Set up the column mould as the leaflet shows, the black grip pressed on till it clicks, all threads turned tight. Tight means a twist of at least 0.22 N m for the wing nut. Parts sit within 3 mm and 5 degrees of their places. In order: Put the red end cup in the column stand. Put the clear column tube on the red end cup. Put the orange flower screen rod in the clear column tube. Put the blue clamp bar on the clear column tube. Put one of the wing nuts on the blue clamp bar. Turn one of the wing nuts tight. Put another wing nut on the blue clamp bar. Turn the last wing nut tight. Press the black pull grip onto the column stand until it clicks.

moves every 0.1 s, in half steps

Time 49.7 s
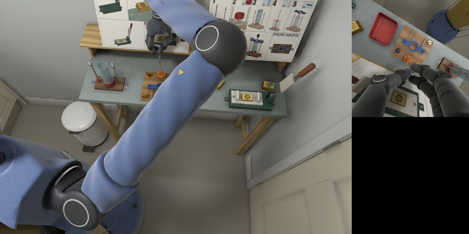C564 R481704438493600493406491467000t500492676i515510678m485506676e521596340

R449446500e469474503
R429444499500502500500e461470507
R416440499e442452502
R414438498e438448501
R412436498e445462504
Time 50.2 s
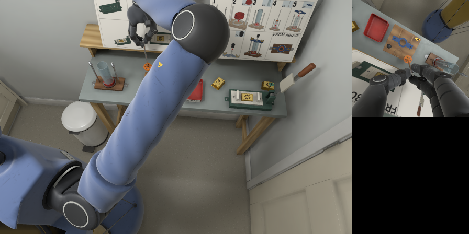C564 R463688438493600493406492468000t500492676i515510678m485506676e508585340

R415438500e454474509
R416438499500502503500e454476509
R416436499e440462501
R413434499e428454496
R412436498500502500500e433464500
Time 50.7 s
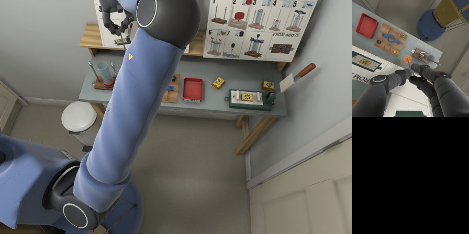C564 R440671438493600493405491469000t500492676i515510678m485506676e492574340

R415448493500504500500e452480505
R421462490500504503500e467490506
R427482482500504503500e485498509
R435500473499506502500
R447516470500506500500
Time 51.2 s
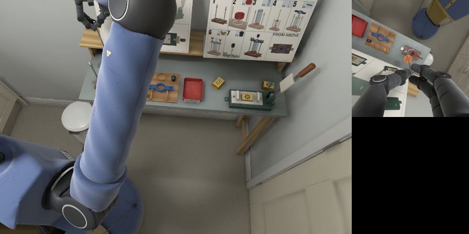C564 R420664434492600494404491473000t500492676i515510678m485506676e483571340

R461526471502504501500
R475524477500504503500
R484516485
R489508491
hold
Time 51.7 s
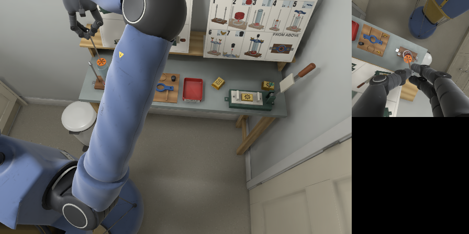C564 R414669429492599494403491476000t500492676i515510678m485506676e488574342

hold
hold
R498500499
hold
hold
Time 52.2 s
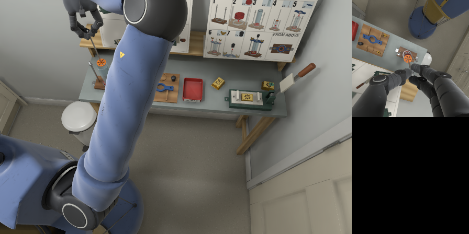C564 R414669429491599494403490476000t500492676i515510678m485506676e488574342

hold
hold
R495498496
R497502495498500499500
R498506493
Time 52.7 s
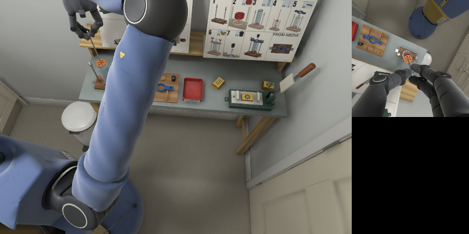C564 R414670428491599494403490476000t500492676i515510678m485506676e488574342

R497508495497500500500
R498508496
R498508499
R496508499
R496508499
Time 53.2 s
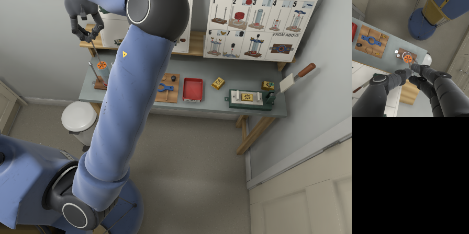C564 R414673428491599492403490476000t500492676i515510678m485506676e489576344

R496506499
hold
hold
hold
R498520499
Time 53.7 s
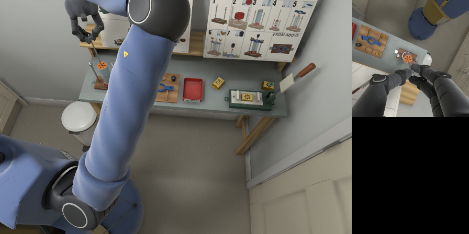C564 R414674428491599492403490476000t500492676i515510678m485506676e490576344

R498542499e515520517
R497564500e521530525
R497576500e526538531
R497586500e528544535
R497582500
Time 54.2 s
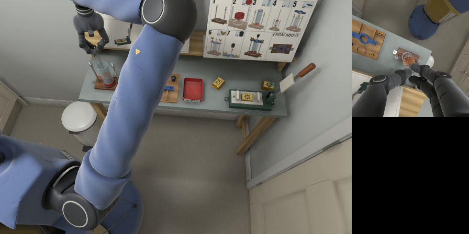C564 R414692428492599492403490476000t500492676i515510678m485506676e494584351

R497568497502500501500i500492497
R497550497
R498532499
R497522500
R496518499
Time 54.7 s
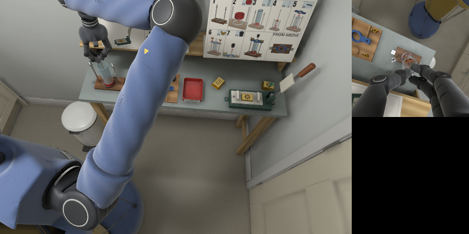C564 R414705428491599493404489476000t500492676i515510678m485506676e498592357

R497516497
R498508499
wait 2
Rt500504499i500494498m500499500
Rt500501499i500498499
Rt500499500i500501500m500501500
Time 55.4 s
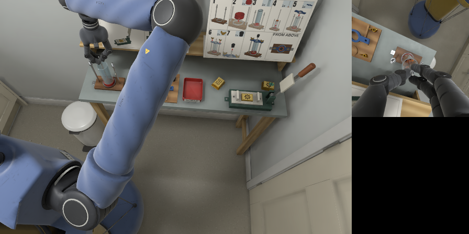C564 R414707428491599493404489476000t500491676i515511678m485506676e499593358

Rt500498500i500502500m500502500
Rt500497500i500503500m500504500
Rt500495500i500504500m500505500
Rt500486500i500512500m500513501
Ri500509500
Rm500510501
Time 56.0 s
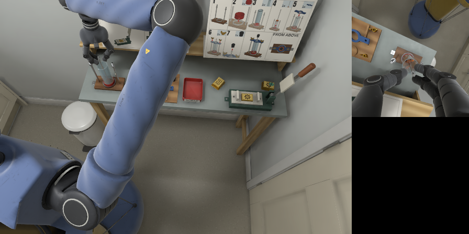C564 R414707428491599493404489476017t500479676i515520678m485517677e499593358

Rm500505501
R497496500
R497482500e493488492
R498464499
R500450497
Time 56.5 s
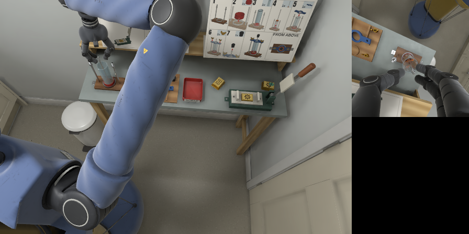C564 R414705428491599493404489476024t500476676i515522678m485522678e498591356

R505448497
R521458496
R537470496
R541480497
R534488496
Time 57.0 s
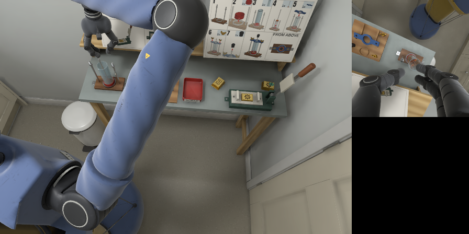C564 R422694427491599493404489476024t500476676i515522678m485522678e501587349

R517492498
R501496498
hold
hold
Ri500501500m500501500
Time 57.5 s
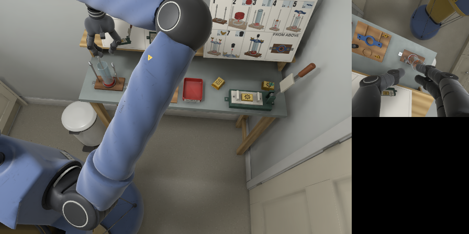C564 R424693427491599493404489476024t500476676i515522678m485522678e502586348

R498498499t500490504i500510503m500510503
Rt500473507i500532506m500532506
Rt500446504i500548504m500548504
Rt500443497i500556497m500557497
Rt500459493i500540494
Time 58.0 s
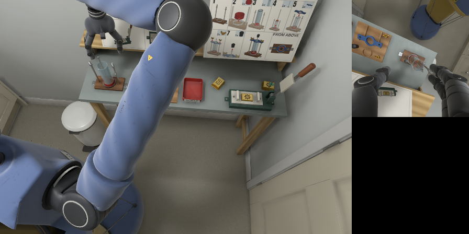C564 R424693427491599493404489476117t500427682i515568684m485568683e502586348

Rt500481495m500523495
Rt500493497i500508497
Ri500503499
R498498499501498498500t500503500i500497500m500496500
R503504497501494498500t500512500i500488500m500488500e500498497
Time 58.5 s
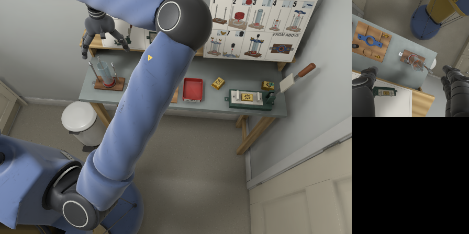C564 R424693427491599493404490475152t500409677i515589678m485590679e502586348

R508510496502492501500t500512500e507502495
R514516496502488501500t500510499i500490499m500490499
R519520495502484501500t500507499i500490499m500490499
R521522494502482501500t500506500i500489500m500489500
R521522494503482503500t500506500i500488500m500489500
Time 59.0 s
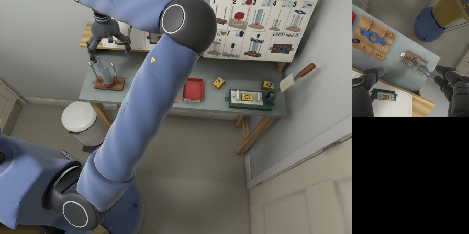C564 R429698426491599493408489463123t500425677i515570678m485571678e505587346

R519522495503482503500t500507500i500487500m500488500
R521522494502484501500t500507500i500488500m500489500
R518522494502484501500t500508500i500488500m500489500
R519522495502482501500t500508500i500488500m500488500
R521522494502482501500t500509500i500488496m500488499
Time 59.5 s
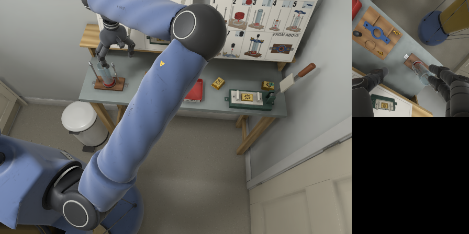C564 R434704425490599494414488450098t500434677i515554678m485556678e510590344

R521522494502482501500t500509500i500488491m500488494
R521522494502482501500t500510500i500487484m500488488e513508497
R519522495502482501500t500509500i500488486m500487484e511506496
R518522494502484501500t500510497i500489491m500489488
R521522494500484500500t500512490i500490497m500490493
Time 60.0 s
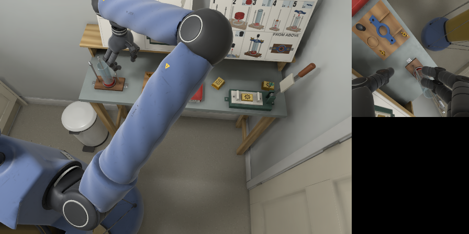C564 R441712424489599493425487435060t500450676i515532661m485534662e513592343

R522522495500482500500t500512486i500494499m500491498
R518522497500482500500t500512485i500495500m500494499
R517522495500484500500t500510491i500497500m500495500
R515520494500486500500t500508496i500497500
R514516496502488501500t500506499m500498500
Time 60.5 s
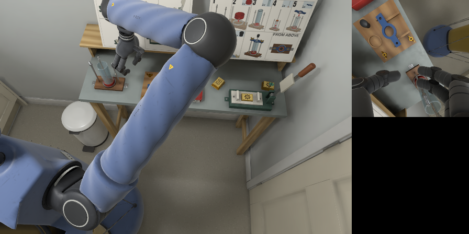C564 R447718423489599491437486424033t500468659i515524660m485524660e516594343

R511514496500490500500t500505500
R511514496500488500500t500504500
R514518496500486500500t500504500e502502501
R518520497501484498500
R519522495501482498500
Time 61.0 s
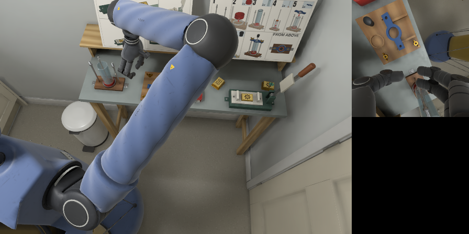C564 R451723422490599490445486417027t500474659i515523660m485524660e516595343

R519524495500482500500
R519524495500484500500
R518522497500484500500
R518522497500482500500
R518522497500482500500
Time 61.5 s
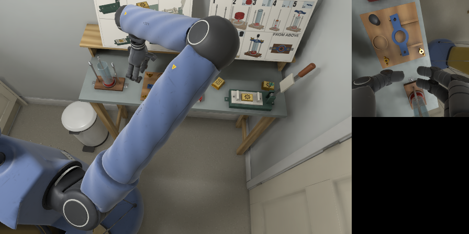C564 R457730421491599489461486409026t500475659i515523660m485524660e518597344

R519524495500484500500
R519524495502484501500e521526506
R518524497502484501500e531538507
R520522498500484500500e522532508
R518522497500484500500
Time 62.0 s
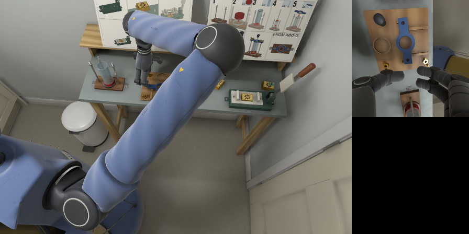C564 R463738420492599487476486404026t500475659i515523660m485524660e523603345

R518522497500484500500
R518522497500484500500e516526508
R517520498500484500500e522534508
R514518499500488500500e521534506
R508512499500492500500e511520506
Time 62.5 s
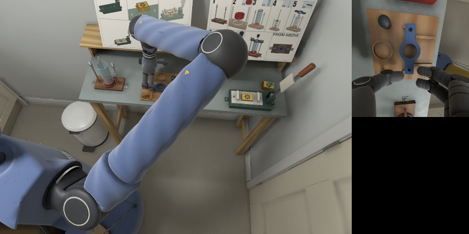C564 R469744420493599486490486402026t500475659i515523660m485524660e527609347

R504506498500494500500e506512505
hold
R498500499
hold
R498498499
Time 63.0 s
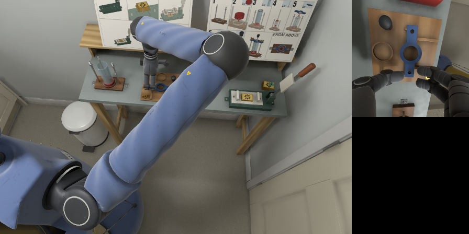C564 R469745420493599486493486401026t500475659i515523660m485524660e528610347

hold
hold
R494512501497498497500t500500499i500499499m500499499
R492526501494498498500t500503499i500497499m500497499
R490534500496500499500t500500499i500499500m500499500
R494530498t500503499i500497499m500497499
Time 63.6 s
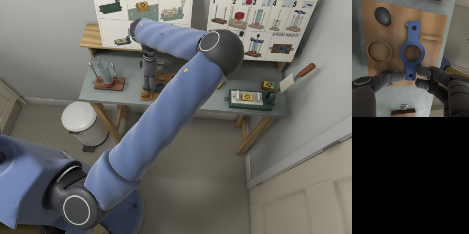C564 R468751420494598483493483402023t500476658i515522660m485522660e526613351

R498516496t500500501i500500501m500500501
Rt500500501
hold
Rt500504500i500496500m500496500
R497498500t500505500i500495500m500495500
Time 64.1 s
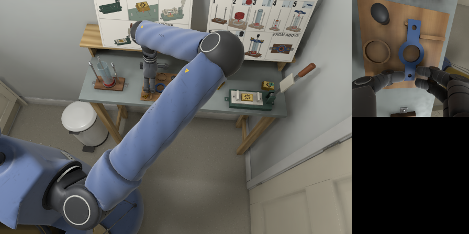C564 R469752419494598483493483402019t500479659i515520660m485520660e527615352

Ri500495500m500495500
Rt500504500i500495500m500495500
Rt500503500i500495500m500495500
Rt500503500
Rt500499500i500499500m500499500
Rt500502498i500497498m500497498
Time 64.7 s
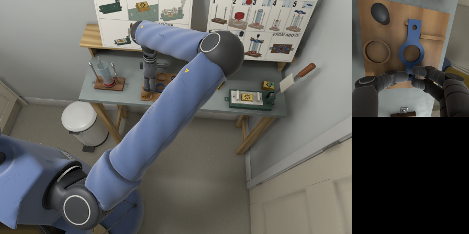C564 R469752420494598483493483402007t500483659i515513660m485513660e527615352

Rt500502500i500499500m500499500
Rt500502499i500498499m500498499
Rt500504498i500496498m500496498
Rt500501500i500501500m500501500
Rt500500501m500501501
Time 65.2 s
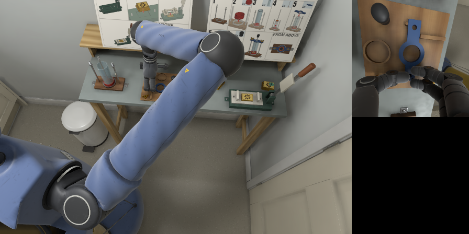C564 R469752420494598483493483402001t500487657i515511659m485511659e527615352

hold
Ri500501501m500501501
R498496499t500495501i500505501m500505501
R501486498506500499500t500487500i500513500m500513500
R505476497511502499500t500480501i500521500m500521500
R517478495514502496500t500480503i500520503m500520503
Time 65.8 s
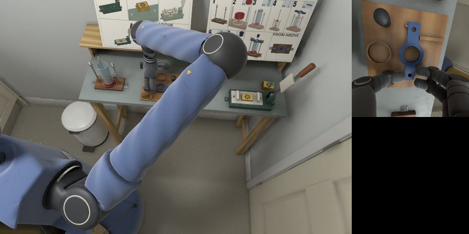C564 R469751420494599486493486401018t500478659i515520660m485519660e529613348

R529486496514502496500t500487503
R537492496511502496500e536512462
R537492496511502496500e545528464
R529494496509502495500m500501500e535524472
R521494496507500495500e521510481
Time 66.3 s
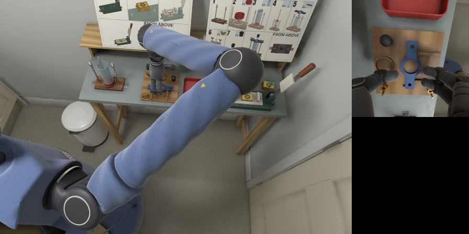C564 R479748419497600498490498400052t500462662i515536663m485536663e537616339

R508496499504500498500e508504491
hold
R500498500
hold
hold
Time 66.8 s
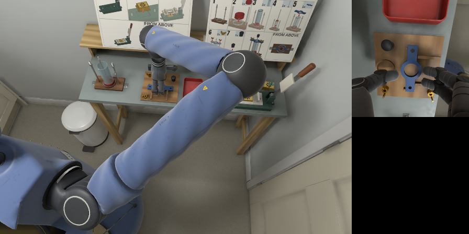C564 R481748419498600500490500400052t500462662i515536663m485537663e538616337

hold
hold
R498508499
R498518499
R498522499
R498518499501500498500t500502497i500498497m500498497
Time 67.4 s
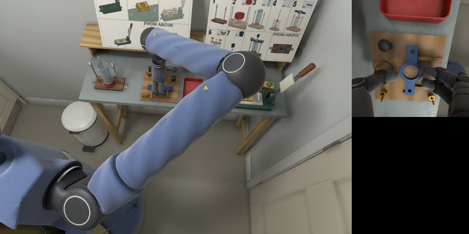C564 R481752419498600500490500400052t500462662i515536663m485537663e539618338

R498510499t500503498i500498499m500498499
R497504497t500502498i500498498m500498498
R498502499t500502500i500498500m500498500
R497504500t500505499i500496499m500496499
Rt500507499i500495499m500495499
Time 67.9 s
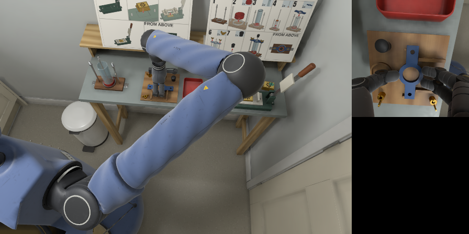C564 R481754419499600500490500400046t500465659i515534661m485534661e539619339

R498502499t500503499i500498499m500497499
R498504499t500501500i500499500m500499500
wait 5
R497500497
R497496497
hold
R497496500t500502499i500498499m500498499
hold
hold
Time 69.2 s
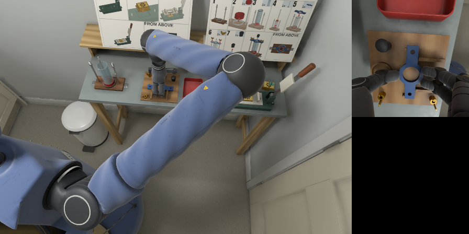C564 R481754419499600500490500400046t500465659i515534661m485534661e539619339

Rt500503499
Ri500498499m500498499
Rt500504499i500497499m500497499
Rt500504498
R497494497t500505498i500496499m500496499
R497480497
R497462500t500506498m500495499
R497454500i500495498e493476487
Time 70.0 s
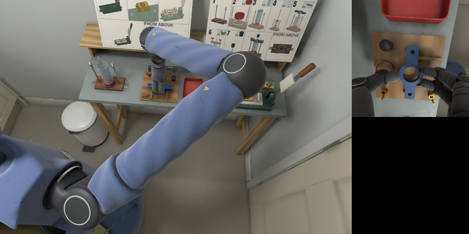C564 R481748419498600501490501400046t500465659i515534661m485534661e539617338

R497458497t500507497i500494498m500494498
R498476499
R497490500
Rt500508497i500493498m500493498
hold
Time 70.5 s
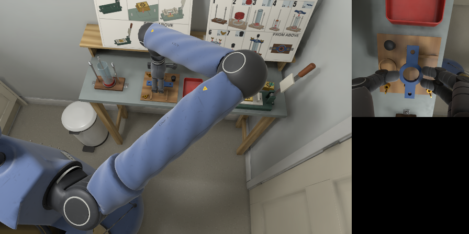C564 R480744419499600500490500400046t500465659i515534661m485534661e538614336

R496496499t500509496i500492497m500492497
R483486496
R465474492t500511496
R443458487501498498500
R426446484t500512494i500490496m500490496
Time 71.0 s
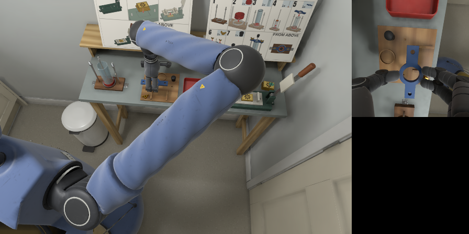C564 R472738417499600501491501400046t500465660i515534661m485534661e535611336

R416438486e466462511
R415436488e463460511
R417432492499500502500t500513494i500489496m500489496e462462508
R419430491e464464507
R421426495497500503500t500514493i500488495m500488495e462464505
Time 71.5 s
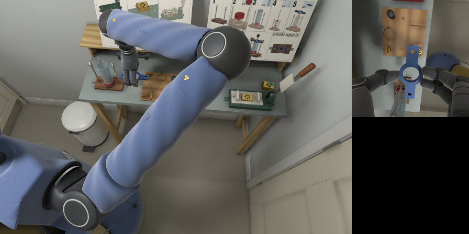C564 R450720414499600501491501400046t500465659i515534661m485534661e524599339

R423424499499500504500e463464504
R422426504e462466505
R421428505e458468510
R419434514497500503500e452472518
R417442523e447474524
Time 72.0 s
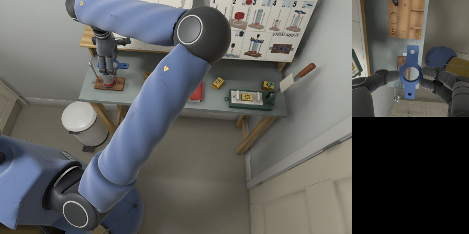C564 R429702416497600500491500400046t500465659i515534661m485534661e511589341

R419456530e445482533
R427468533502498501500e448488535
R439478533
R452486528
R465492521
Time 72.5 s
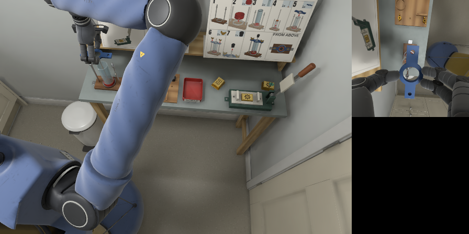C564 R413695425497600501492500400046t500465659i515534661m485534661e497585350

R475494515
R485496509
hold
R496498499
hold
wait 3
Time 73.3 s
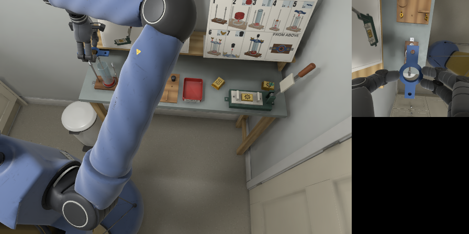C564 R411695426496600501492501400046t500465659i515534661m485534661e494585352

hold
hold
R507508501500502500500
R516518500
R516528500499502502500
R507536501e513520513
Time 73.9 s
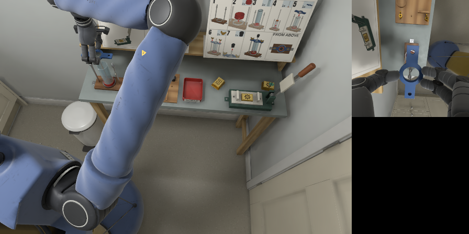C564 R414700427495600500490500400046t500465659i515534661m485534661e497587353

R500540500
R497536497
R497528497
R498518499
R498508499
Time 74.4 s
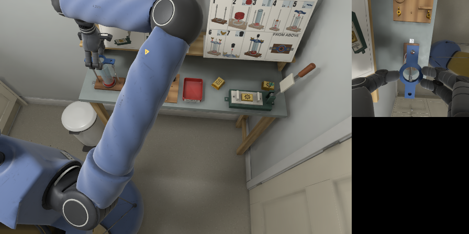C564 R414708426496600500490500400046t500465659i515534661m485534661e498592356

hold
hold
R497498500t500515492
hold
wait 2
R496500499
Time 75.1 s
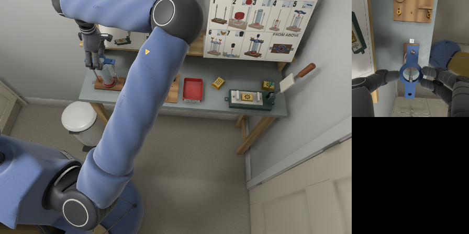C564 R414708427495600500490500400046t500465659i515534661m485534661e499592357

R496504499501500498500
R497508500
R497508500503500500500
R496508499
R496508499
